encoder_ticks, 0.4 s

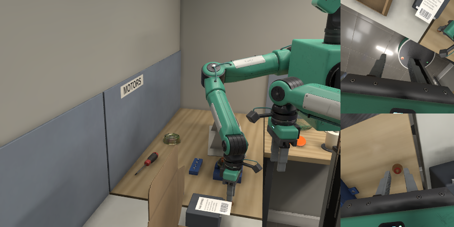R joints 82 -7 -120 90 -99 61 -55, 420 141 877, 0 0 -100, 40 92 0, 30. L joints 89 88 -84 141 -87 93 -127, 346 370 1138, 0 0 -100, 0 -100 0, 51. Torso joints 769. Base. Camera 660 1187 1563, -1 -95 -32, -100 1 0
2986,1966,684,3071,923,2742,1423,30,3055,3053,1087,3651,1057,3101,600,51,769,0,0,2048

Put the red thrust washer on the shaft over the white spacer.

2968,1961,673,3053,912,2733,1420,30,3055,3053,1087,3652,1057,3101,600,51,769,0,0,2048
